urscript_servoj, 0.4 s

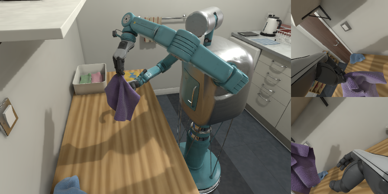R joints 22 44 -37 121 12 -20 115, 500 -81 180, 25 95 -17, 97 -26 0, 44, tips 15 17 124, 21 76 126, 4 77 125. L joints 134 5 -102 72 88 -115 114, 541 94 412, 4 7 -100, -50 -86 -9, 0, tips 15 -38 125, 22 -51 126, 5 -40 121. Torso joints 276. Base. Camera 604 815 772, -20 -80 -56, -97 24 0
servoj([0.3777, 0.7604, -0.6543, 2.1115, 0.2082, -0.3510, 1.9993]) # right
rq_move(137) # right
set_thumb([0.015, 0.017, 0.124]) # right
set_index([0.021, 0.076, 0.126]) # right
set_middle([0.004, 0.077, 0.125]) # right
servoj([2.3347, 0.0813, -1.7784, 1.2485, 1.5372, -2.0067, 1.9960]) # left
rq_move(255) # left
set_thumb([0.015, -0.038, 0.125]) # left
set_index([0.022, -0.051, 0.126]) # left
set_middle([0.005, -0.040, 0.121]) # left
set_torso([0.276])
set_base([0.000, 0.000, 0.0000])

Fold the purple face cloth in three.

servoj([0.4333, 0.7543, -0.7098, 2.0371, 0.2642, -0.2270, 2.0041]) # right
rq_move(138) # right
set_index([0.021, 0.076, 0.125]) # right
set_middle([0.004, 0.076, 0.125]) # right
servoj([2.4296, 0.1271, -1.8490, 1.3298, 1.5951, -1.8703, 1.8744]) # left
set_thumb([0.022, -0.081, 0.101]) # left
set_index([0.017, -0.022, 0.110]) # left
set_middle([0.005, -0.036, 0.118]) # left
